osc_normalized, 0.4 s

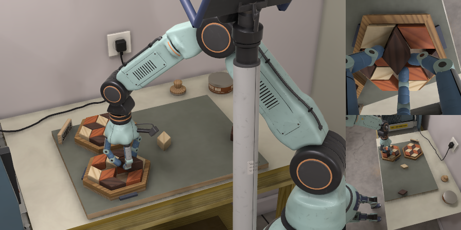R 352 389 89, 1 -1 -100, -59 81 -1, 32, tips 0 -41 146, 13 8 146, -14 9 146. Base. Camera -928 630 1111, 80 -24 -55, -30 -96 -1

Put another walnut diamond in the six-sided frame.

[-0.001, 0.001, -0.076, -0.006, -0.002, 0.000, 0.76, 0.000, 0.000, 0.000, 0.000, 0.000, 0.000, 0.000, 0.000, 0.000, 0.000, 0.000, 0.000]
